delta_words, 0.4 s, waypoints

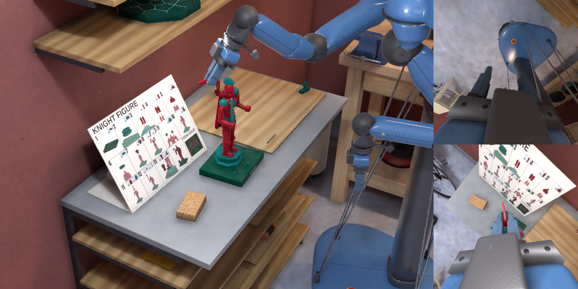R -14 952 1732, -47 88 -10, -32 -7 95, 12. L 483 1295 1661, 7 100 -1, 19 0 98, 59. Base. Camera 2170, 0 57 82, 100 -1 0

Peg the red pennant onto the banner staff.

R right 31 down 1 near 28 tipaway 8 ccw 21 tipright 10 close 12 L right 0 B500500500
